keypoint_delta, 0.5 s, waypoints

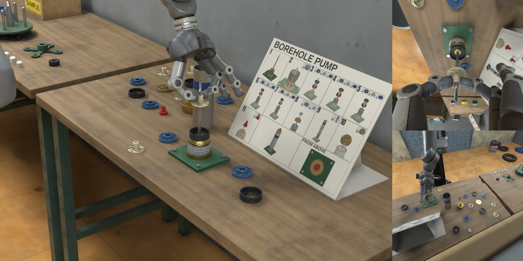R 25 634 1491, 23 91 -34, 83 0 56, 11, tips 0 -21 158, 30 95 177, 0 14 160, -30 95 176. Base. Camera 806, 1 44 90, 100 -2 0

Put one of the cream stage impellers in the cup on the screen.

R500579500510499506491499494t500503499i500500500m500495497r500500500
